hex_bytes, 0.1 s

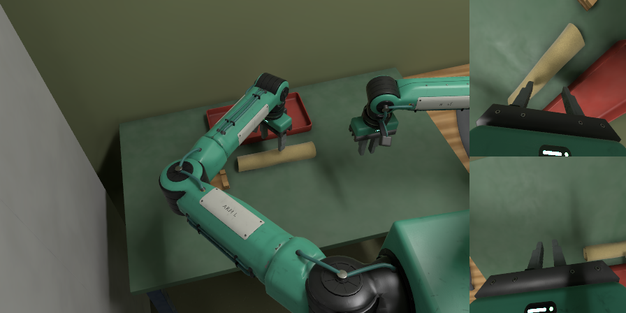R 305 947 733, -1 100 -1, -98 -1 -19, 19. L 50 988 812, 3 100 -2, -67 3 74, 60. Base. Camera 1050, -5 79 61, 100 7 0

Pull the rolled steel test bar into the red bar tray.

800800800800800800D4980D7E67FB7FC7FC8DF745800800800
